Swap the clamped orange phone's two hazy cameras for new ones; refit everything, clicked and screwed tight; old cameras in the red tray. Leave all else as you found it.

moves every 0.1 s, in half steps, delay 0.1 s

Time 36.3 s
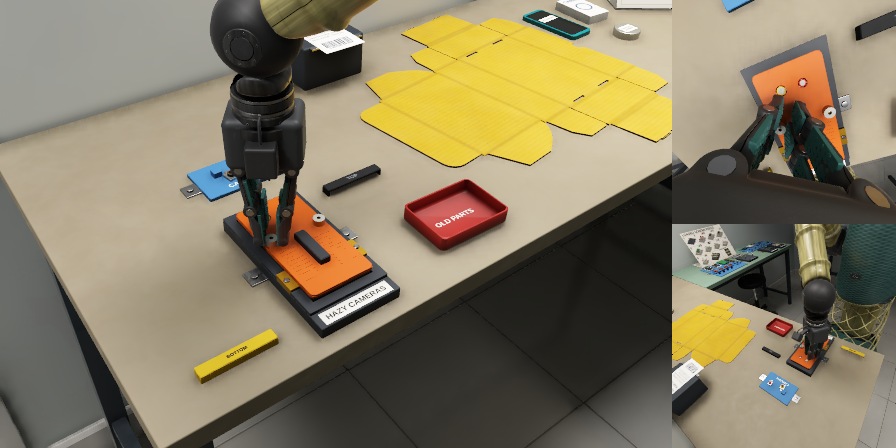C540 R483622398500600500600500502014e579497369

R485500494497398500500e526542555
R487498490499396502500e525540549
R488498489499396502500e523540545
R490498487499396502500e522540544
R494498485497396500500e521540541
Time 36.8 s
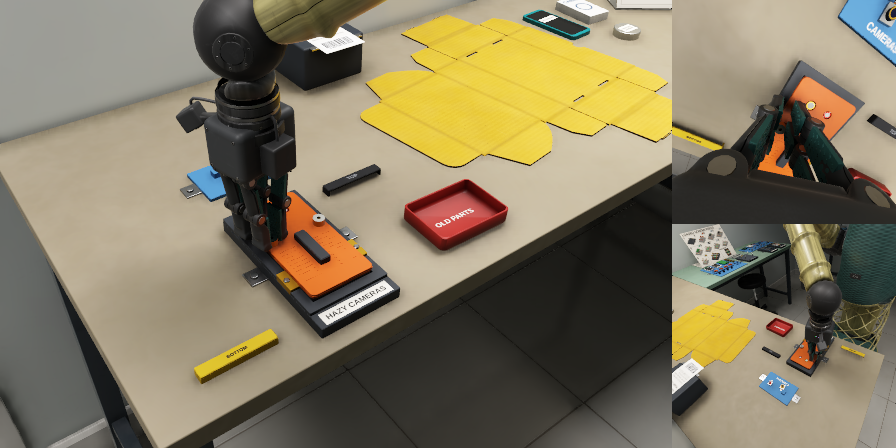C540 R480622396501600501557499582013e585508382

R496498485497396500500e523540540
R499498484497396500500e522540537
R502498484497396500500e522538534
R505498486497396500500e523538533
R507498488497396500500e524536531
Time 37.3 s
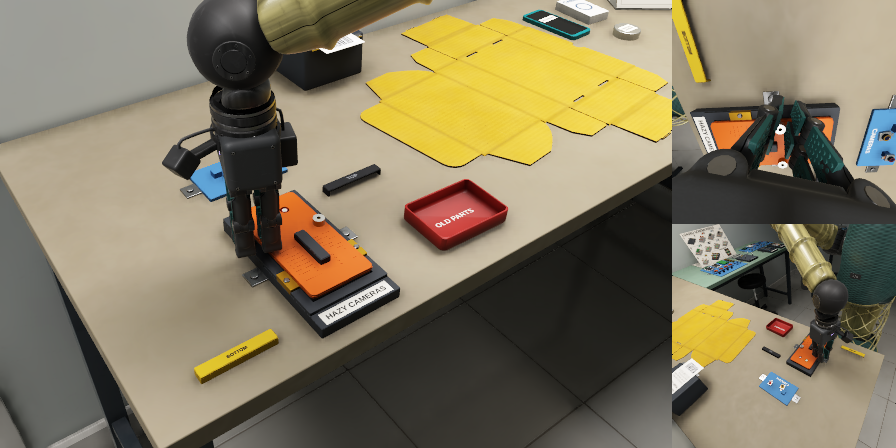C540 R479622392500600501462499592013e590518391

R510498490497396500500e524534528
R512498491498396499500e524536528
R514498495500396500500e522536527
R514498498500394500500e523534525
R513498502498394499500e520536523
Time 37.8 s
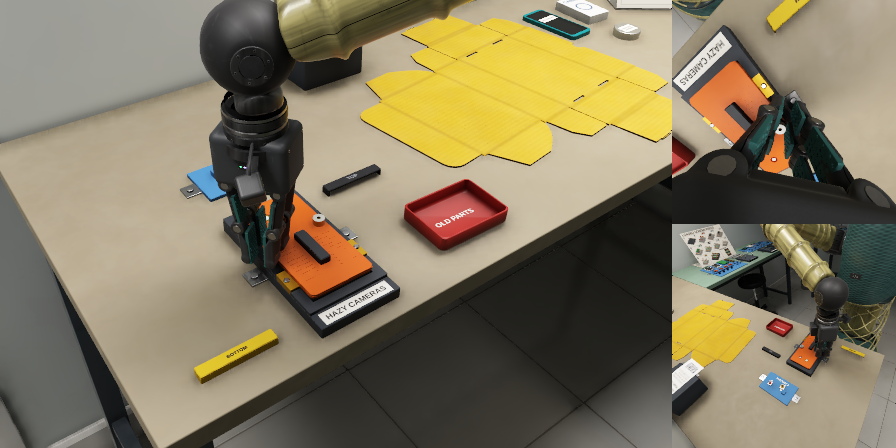C540 R483622389500600500402500519013e597527399

R510498503498404499500e520532520
R506498502500440500500
hold
hold
R497500500500500500500
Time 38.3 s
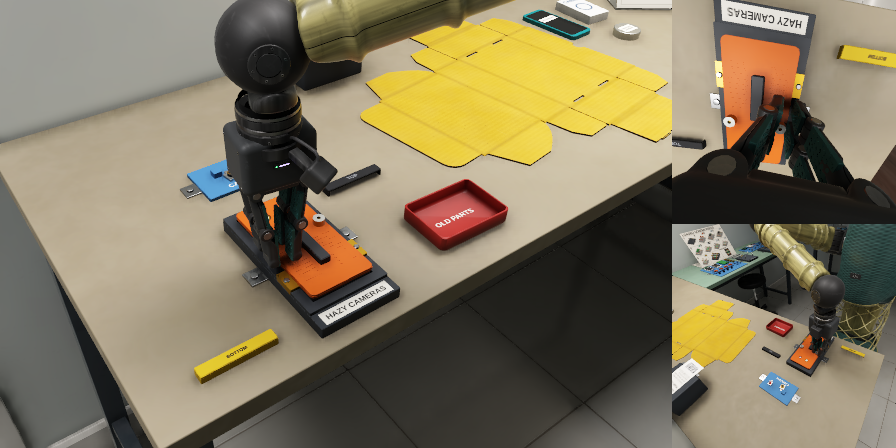C540 R485622390500600500411500454013e601533403

hold
hold
R496500499502518501510
R492500497502540501508
R488500496500568500500e485480486
R487500498500594500500e481476483
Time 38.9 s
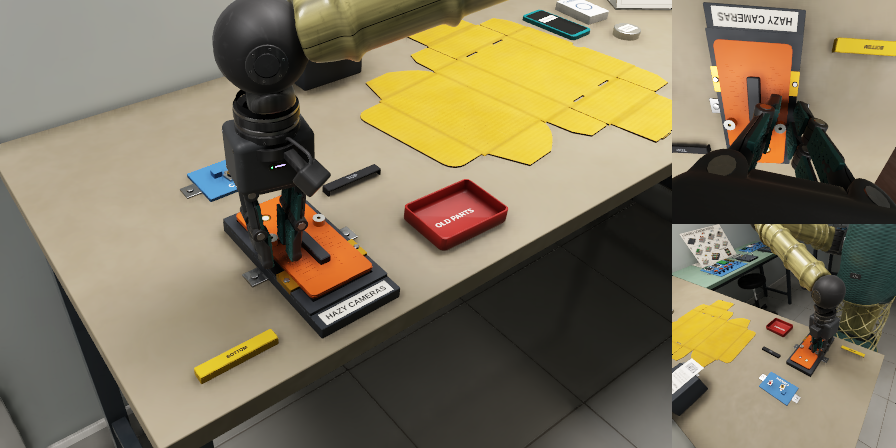C540 R485622390500600500408500462019e600532402

R486500502500604500500e480468477
R485498504502604501500e478466476
R486500505502604501500e478468476
R488500506500604500500e478466473
R490498510500604500500e479466471
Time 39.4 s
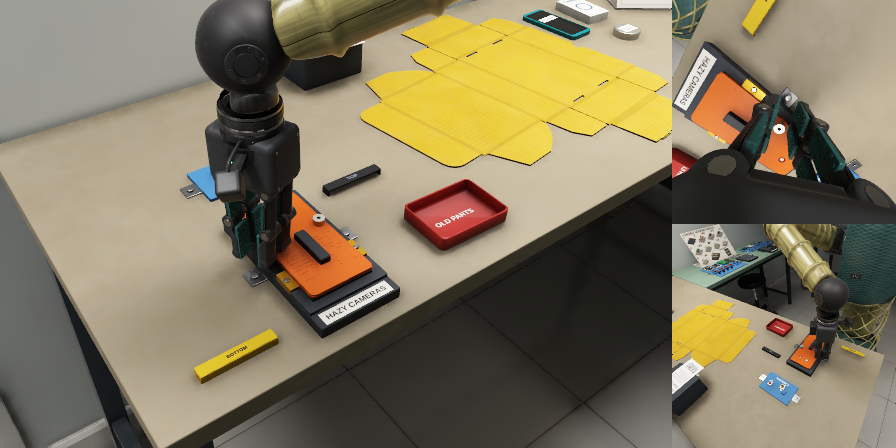C540 R481622390500600500412500548021e594524396

R493496512500604500500e480464470
R496500515500604500500e482464471
R496500515502604501500e481464468
R500498513502604501500e483464467
R505498514500604500500e483464467
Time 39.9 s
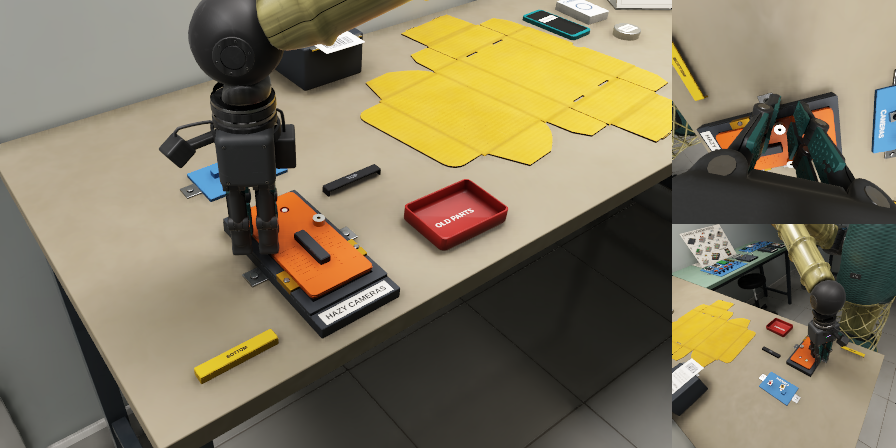C540 R479622394500600500503500600021e588514388

R508498513500604500500e482462464
R509500512500604500500e482462461
R511500508500604500500e480460457
R514498508501604498500e479460454
R515500504501604498500e478462450
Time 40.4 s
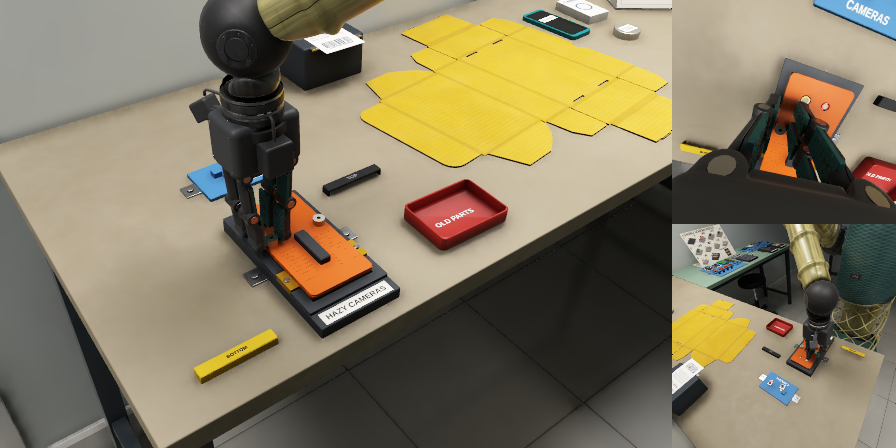C540 R481622397500600500586501552021e583504378

R514500501500598500500e478464450
R509498502502560501500e487476468
R503498500500520500500
hold
hold
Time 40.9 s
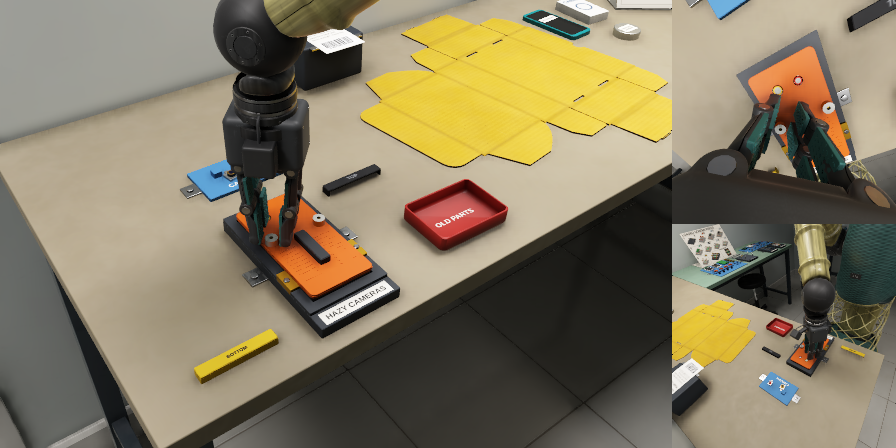C540 R484621398500600500599500487021e579497368

R498498499500498500487
hold
hold
hold
R500500500502498501500
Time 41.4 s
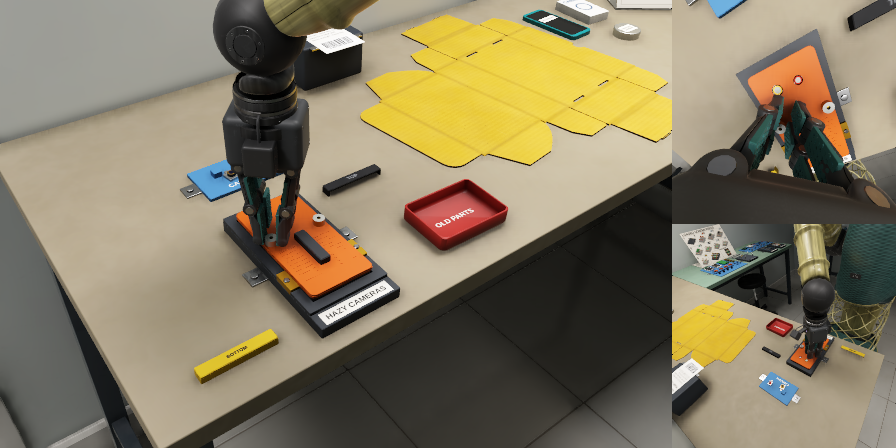C540 R484621398500600499599500488014e579497369

R497500500502484501500
R494500501500462500504
R488500499500432500500
R485500496500408500500e521538549
R485500494500398500500e524544554
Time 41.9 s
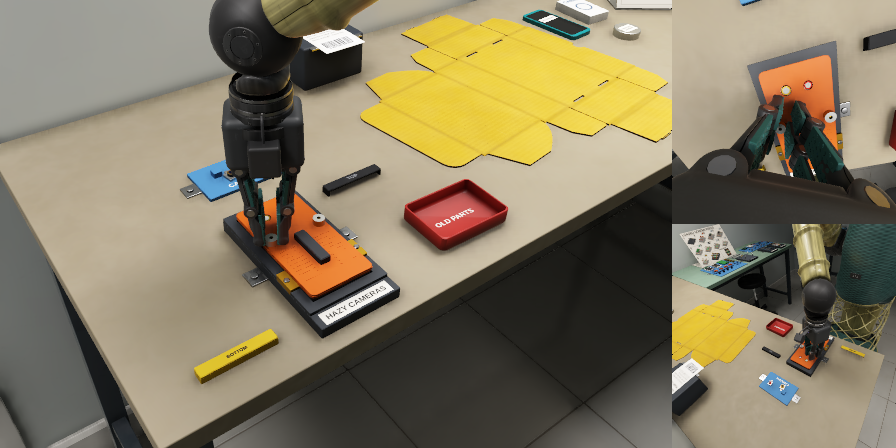C540 R482621398500600500598500517014e581499372

R486500492499396502500e522542550
R488500489499396502500e522540544
R490500487497396500500e520542543
R494500485497396500500e521542541
R496500485499396502500e522538537
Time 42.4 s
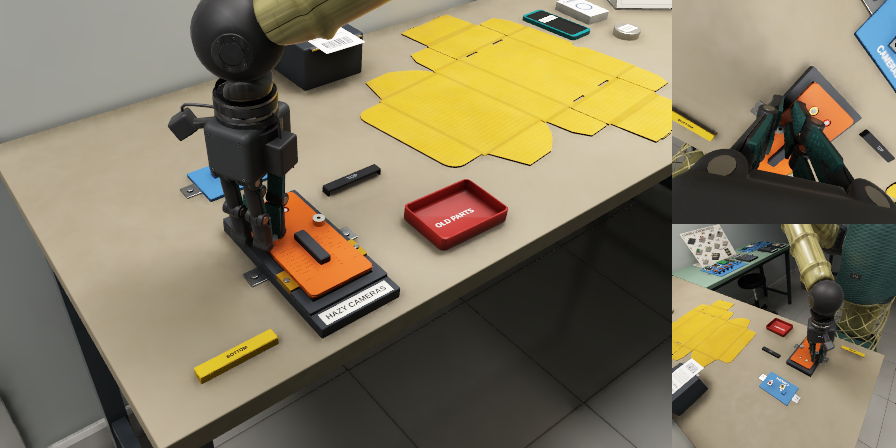C540 R479621395501600501540499592013e586510384

R499500484499396502500e521538536
R502500484497396500500e520538533
R505500486498396499500e521538531
R508500489498396499500e521540531
R510500490497396500500e523538530
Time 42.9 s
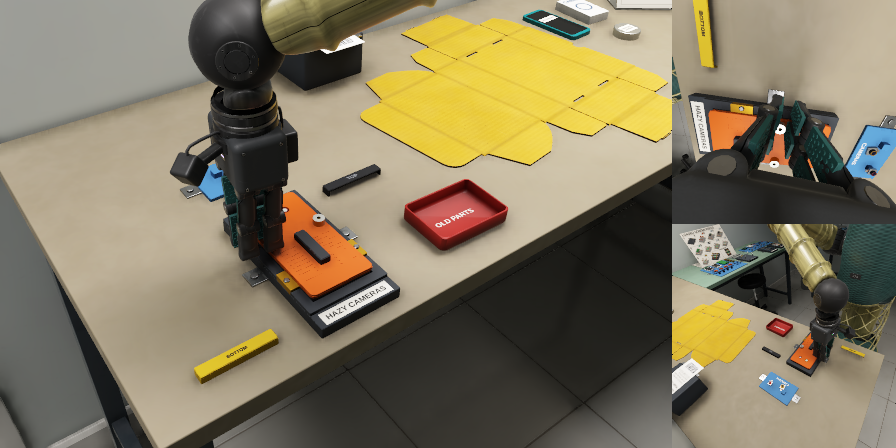C540 R480621391500600501445499583013e592520393

R512500494497394500500e524536528
R514500495498394499500e522536527
R514500498500396500500e519536525
R513500502500396500500e523534523
R512500504500402500500e518532519
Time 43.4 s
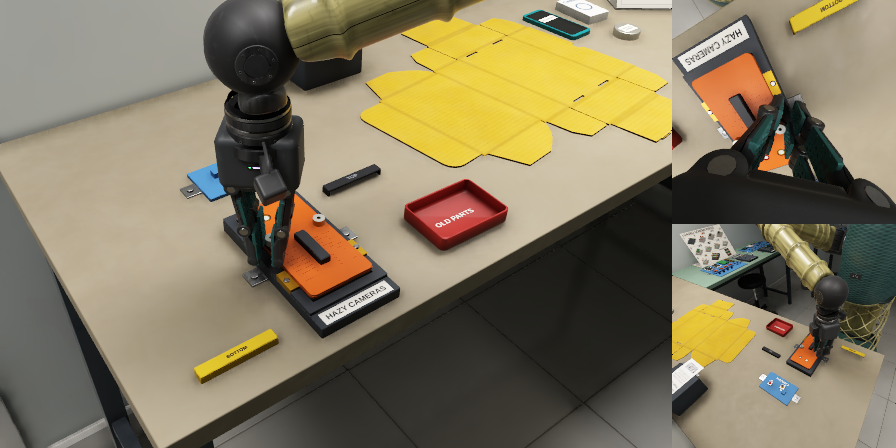C540 R483621389500600500400500499013e598529401

R505500504500440500500e512518511
R500500503500480500500
R497500500
R497500500500500500500
hold
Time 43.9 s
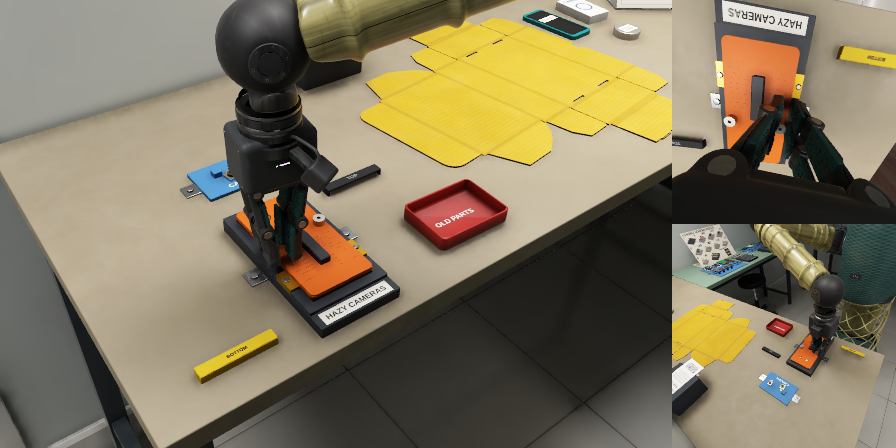C540 R485621390500600500412500453013e601534403

hold
R496500499500518500510
R491500498500540500508
R488502496502570501500e485480486
R487500498502594501500e485474484
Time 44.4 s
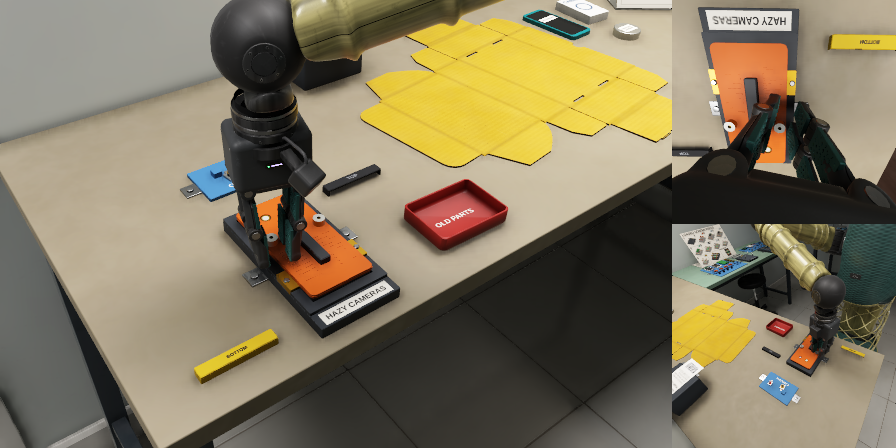C540 R484621390500600500404500472021e600532402

R486500499500602500500e479468479
R485498504500604500500e477466475
R486500505500604500500e478468476
R490498507500604500500e479466474
R490498510502604501500e481466473
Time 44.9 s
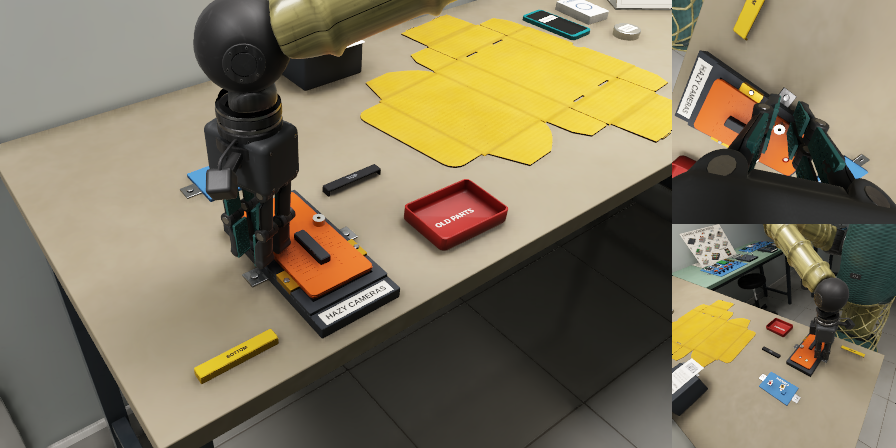C540 R480621390500600500424500564021e594524397

R493500512502604501500e479466471
R495500514500606500500e480464470
R498498516500606500500e480464470
R501500516500604500500e483466469
R504498515500604500500e483464467
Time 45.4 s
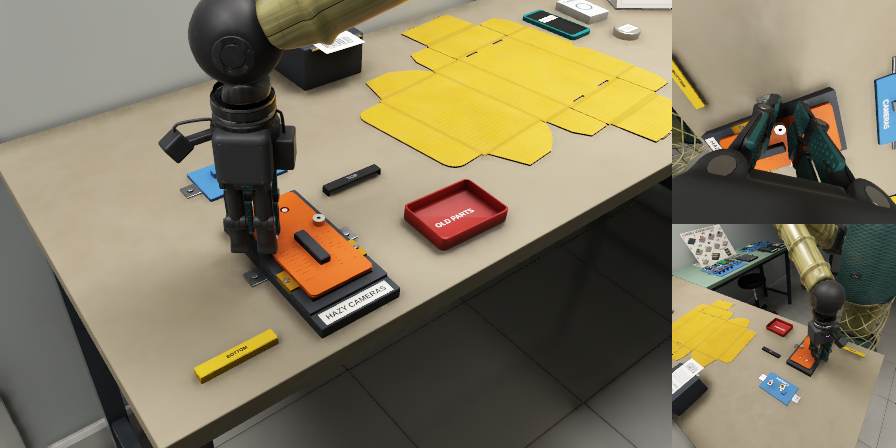C540 R479621394500600500513500599021e589515389

R509500512500604500500e483460462
R510498510503604500500e482460461
R511498508501604498500
R512500507500604500500
R515500504500604500500e479460451
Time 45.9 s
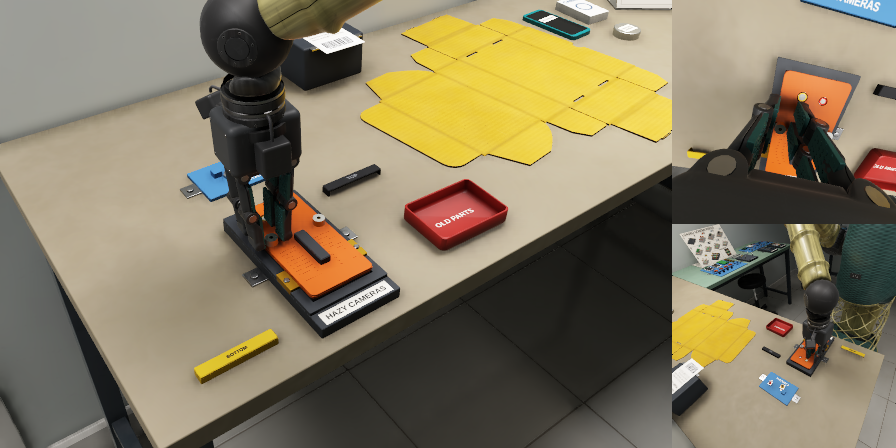C540 R481621397500600500591500542021e584504379

R514498501502596501500e481466453
R509498502502560501500e487480470
hold
hold
hold
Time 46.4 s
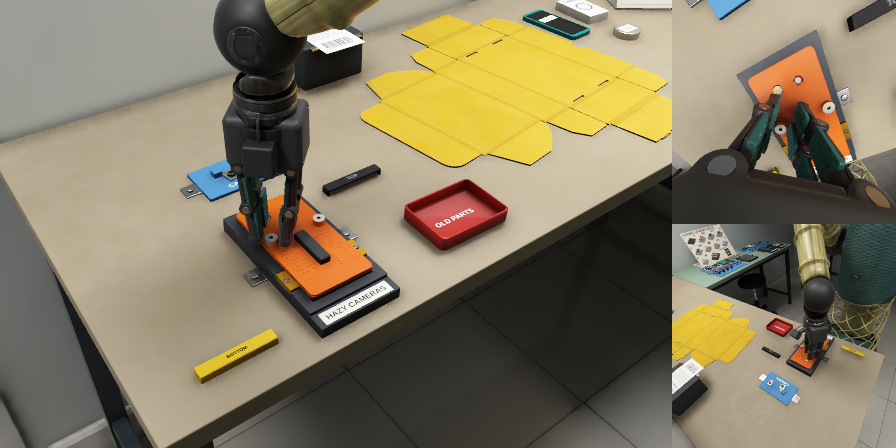C540 R484621398499600500599501487021e580497369

R500498500500500500487
hold
R500500500
hold
R498500499500496500500
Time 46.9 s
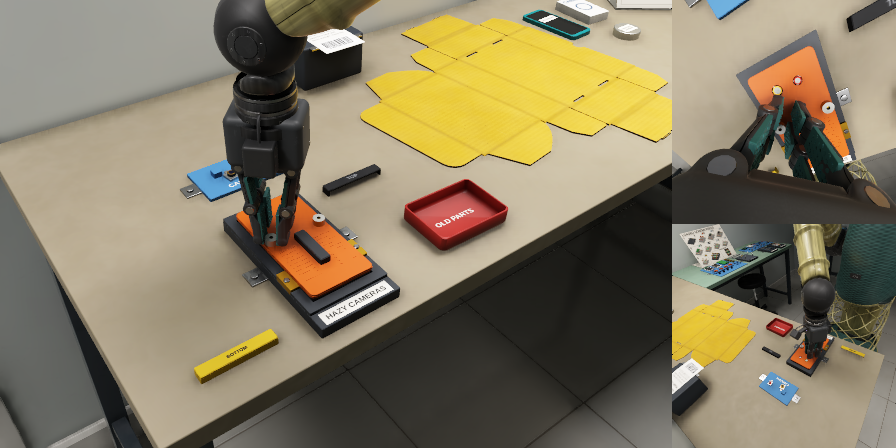C540 R484621398500600500599500487014e580497369

R496500499500482500500
R493500500500462500504
R490500497500434500500
R486500495500410500500e519536547
R486500492498398499500e524544554
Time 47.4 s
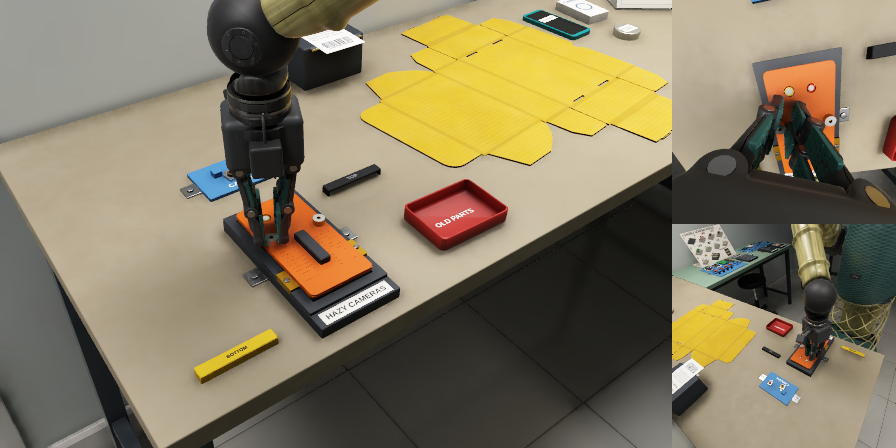C540 R482621398500600501597500526014e581500373

R487500490497394500500e522544550
R488500489497394500500e523542545
R491500486499396502500e520542543
R494500485499396502500e523540540
R496500485497396500500e522540537
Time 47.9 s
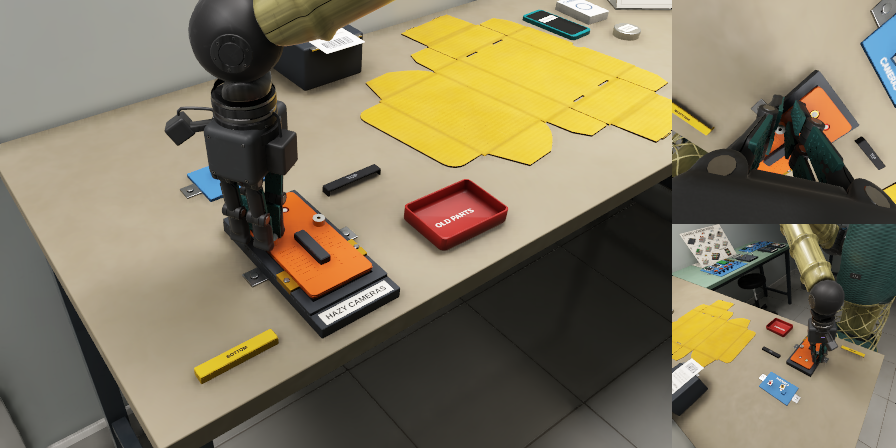C540 R479621395500600501530499595013e587511385

R499500484497396500500e521540536
R504500485497396500500e520538533
R505500486497396500500e521538531
R508500489498396499500e521540531
R510500490498396499500e523538530
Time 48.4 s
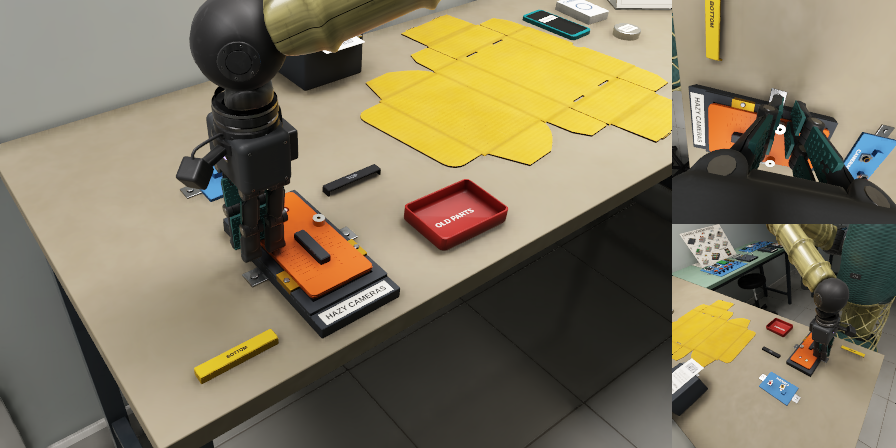C540 R480621391500600501436499577013e592521394

R512500491498396499500e522536527
R512500494498396499500e523534525
R514500498498396499500e523532523
R514500501497396500500e523534523
R512500504498402499500e520532520
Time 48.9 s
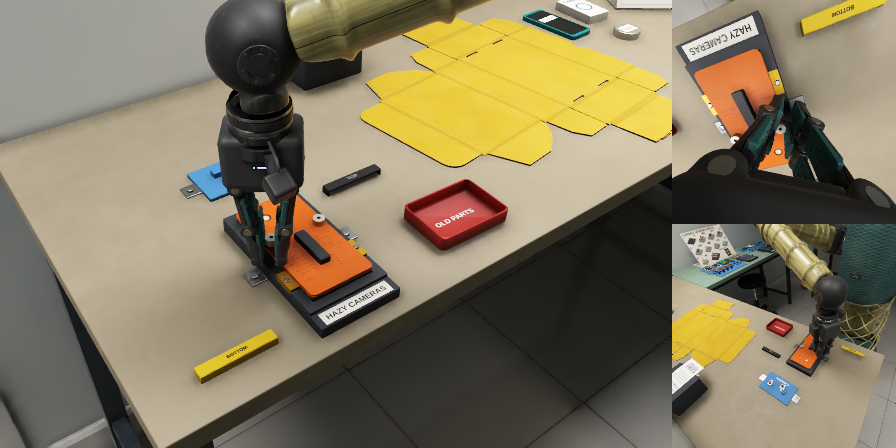C540 R484621389500600500401500489013e598530401

R506500502500438500500
hold
hold
hold
R496500499500518500510
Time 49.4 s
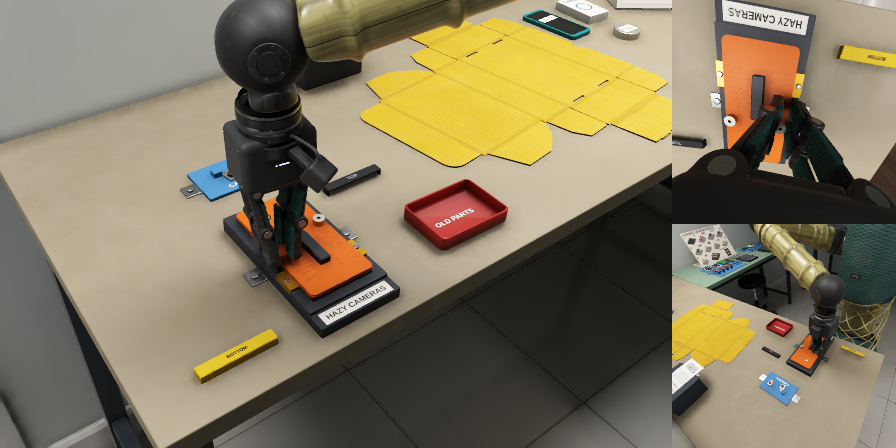C540 R485621390500600500411500453013e601534404

R492500497500540500508
R488500496500568500500e485480486
R487500498500592500500e482476484
R486500499500604500500e480470480
R485500504502604501500e478466476
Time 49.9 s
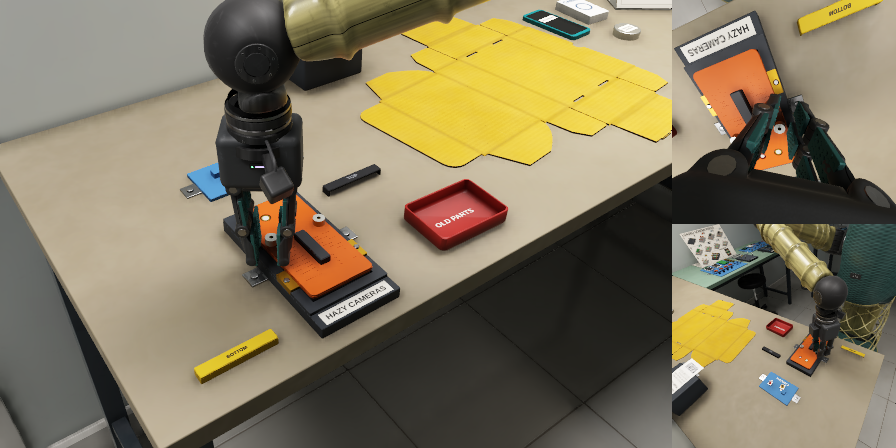C540 R483621389500600500401500510021e598530401

R486500505502604501500e479466474
R488498509500604500500e479466474
R492498511500604500500e479466474
R493498512502604501500e481466473
R495500514502604501500e482466471
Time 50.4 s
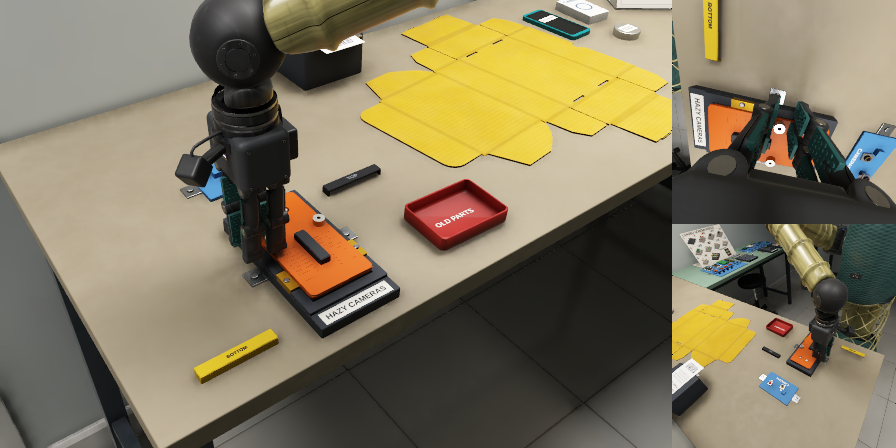C540 R479621392500600500455500589021e592521394

R498498516500604500500e482466471
R500500513500604500500e483464469
R505500514500604500500e483462467
R508500513500604500500e484462465
R509498512500606500500e483462462
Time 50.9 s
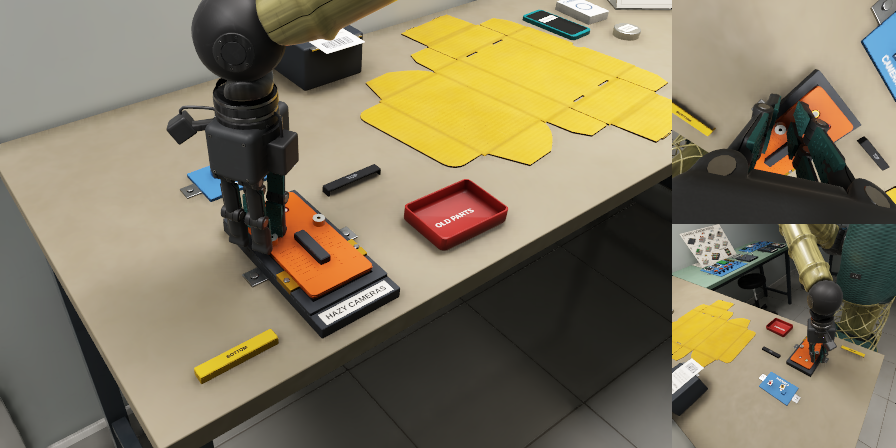C540 R479621396500600500550500586021e587511386

R511498508501604498500e481460458
R512498507501604498500e481460455
R515498504502604501500e481460453
R516500502502596501500e481462453
R510498500500560500500
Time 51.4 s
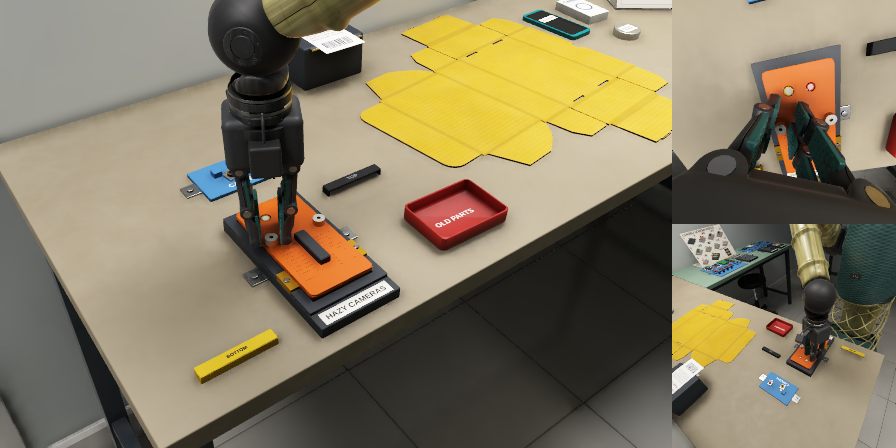C540 R483621398500600500600500505021e582500374

hold
hold
hold
R498500499500500500487
hold
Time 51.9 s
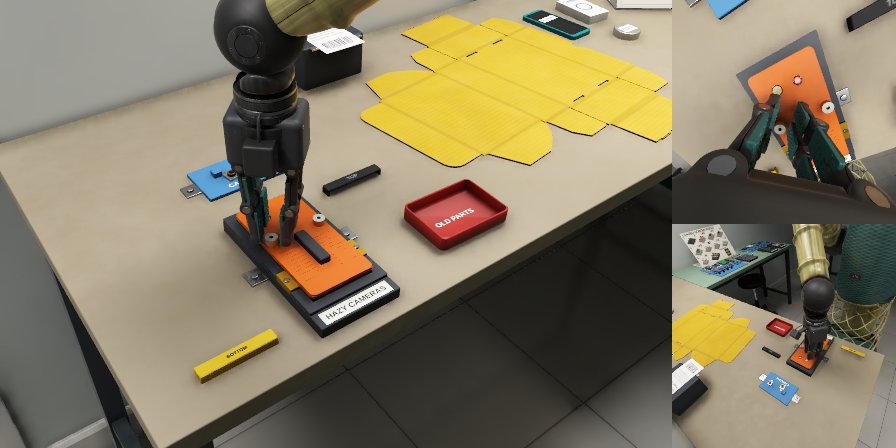C540 R484621398500600500599500487021e580497370

hold
hold
R499498502500496500500
R497500500500482500500
R494500501500462500504
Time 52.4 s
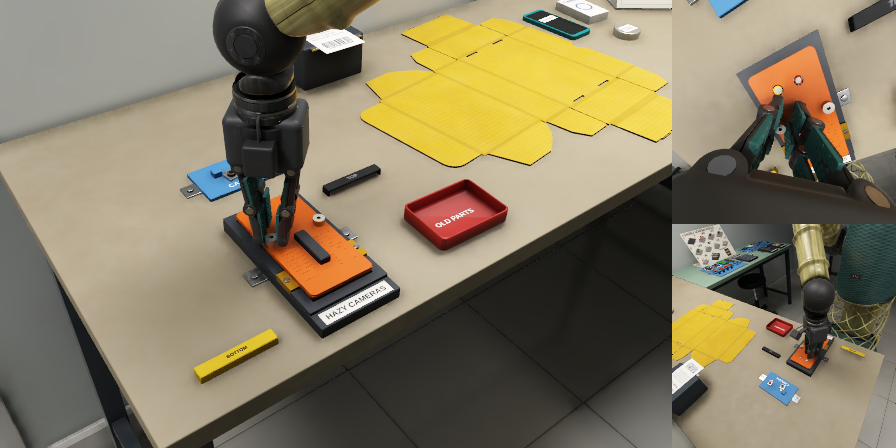C540 R484621398500600500600500490014e580498370

R488500499500434500500e515526534
R485500496500410500500e521538546
R485500494499398502500e522540547
R487500490499396502500e522542547
R488500489499396502500e522542544
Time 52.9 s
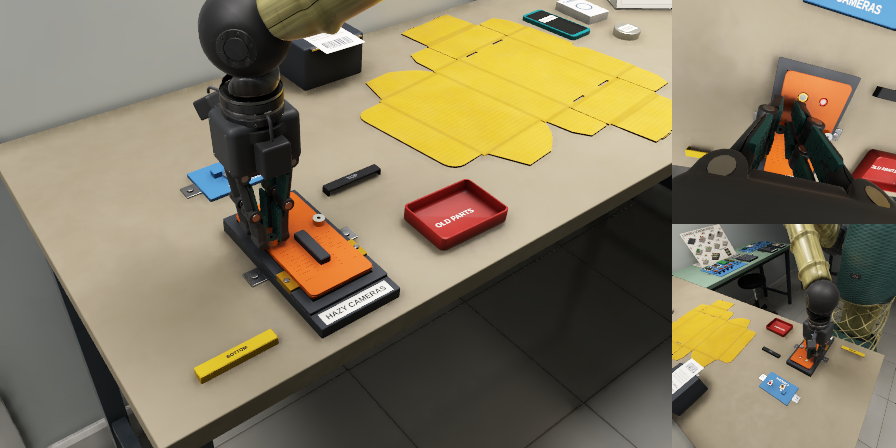C540 R481621397501600500579499561014e584505379

R490500487497396500500e520542540
R494500485497396500500e521540539
R496500485499396502500e522538537
R499500484499396502500e522538534
R502500484497396500500e520540533
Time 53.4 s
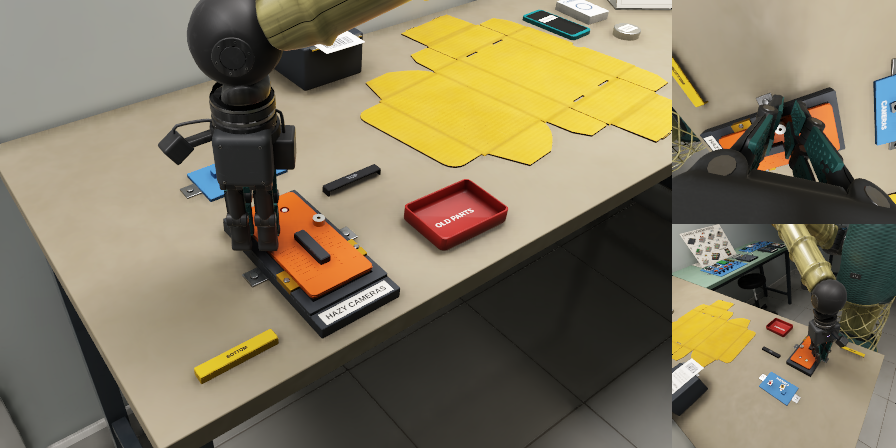C540 R479621393500600501491499600014e589515389

R505500486497396500500e521538531
R507500488497396500500e521536529
R510500490498396499500e521538529
R512500491500396500500e521534526
R514500495500396500500e522532524
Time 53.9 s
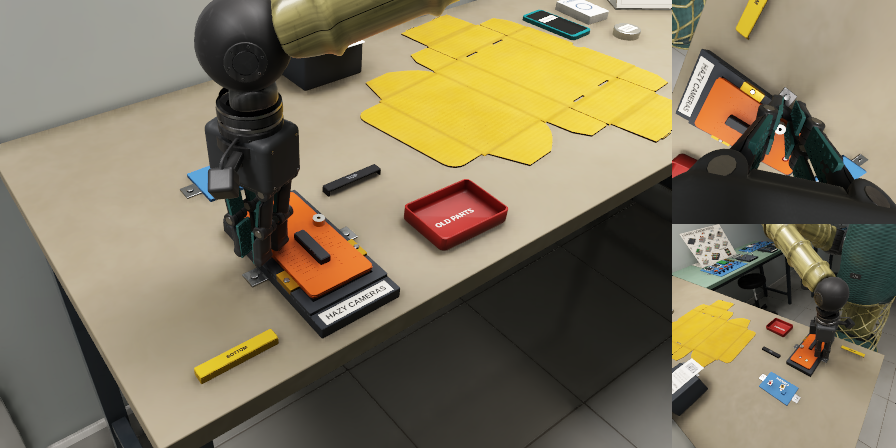C540 R481621390500600500412500547014e595525397

R514500498500394500500e523532523
R514502501500394500500e521534521
R512498501500402500500e518530519
R506484502498442499500e511512508
R497470500498486499500e502492497
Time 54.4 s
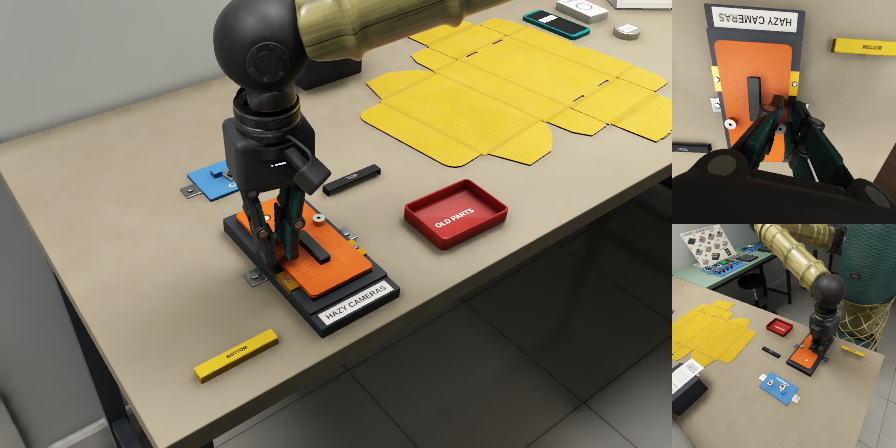C540 R485620390499600500410500457013e601534403

R486468499500520500500e488482489
R470474503500546500500e475478483
R458488506500568500500e460480477
R450500507500582500500e449486474
R447504507503588500500e445486470
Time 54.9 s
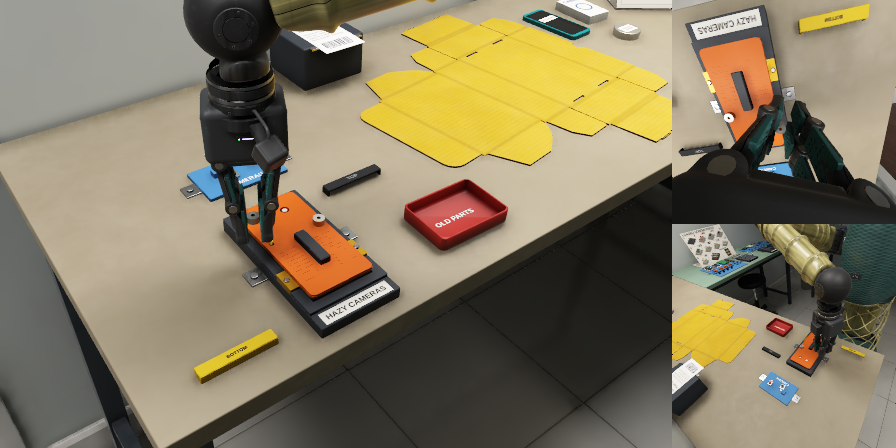C540 R478615391500600499400500493013e596530400

R447504507503588500500e446486469
R447508507502586501500e446490469
R448512508502582501500e449496471
R457522507502570501500
R466534505502556501500
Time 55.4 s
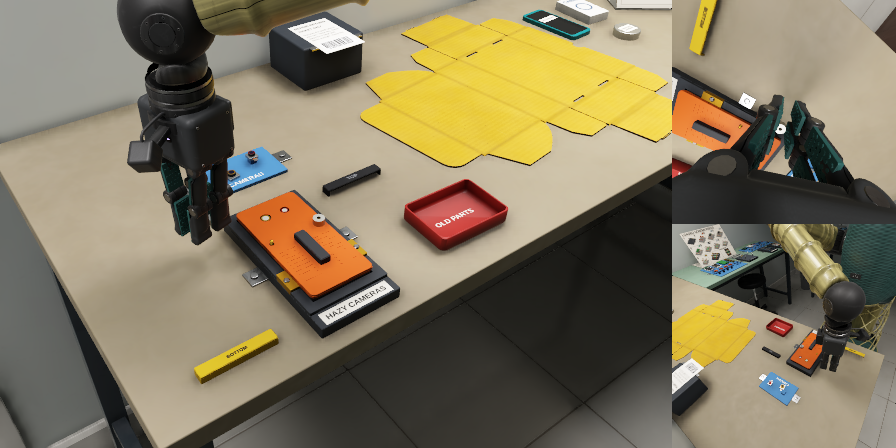C540 R463617393500600500426500567013e581528392

R482544501502532501500
R496548499499512502500
R500538500
R502524501
R500512500e499510504
